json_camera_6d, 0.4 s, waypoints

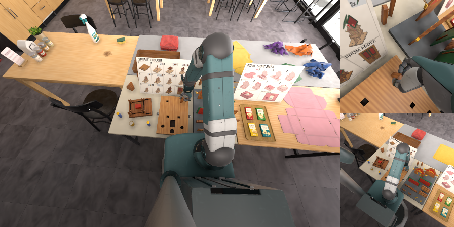R 85 -119 931, -60 38 70, 80 20 57, 9, tips 17 47 120, 23 71 98, 5 73 104. Base. Head 1 65. Camera 856, 0 -42 -91
{"arm": {"position": [0.085, -0.119, 0.931], "rotation": [-0.079, -0.904, 0.420, 0.796, 0.196, 0.572], "gripper": 0.009, "thumb": [0.017, 0.047, 0.120], "index": [0.023, 0.071, 0.098], "middle": [0.005, 0.073, 0.104]}, "base": [0.000, 0.000, 0.000], "head": [0.021, 1.137]}

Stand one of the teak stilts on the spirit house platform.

{"arm": {"position": [0.082, -0.116, 0.937], "rotation": [-0.087, -0.904, 0.419, 0.796, 0.190, 0.575], "gripper": 0.000, "thumb": [0.019, 0.065, 0.110], "index": [0.023, 0.068, 0.098], "middle": [0.005, 0.070, 0.104]}, "base": [0.000, 0.000, 0.000], "head": [0.021, 1.137]}
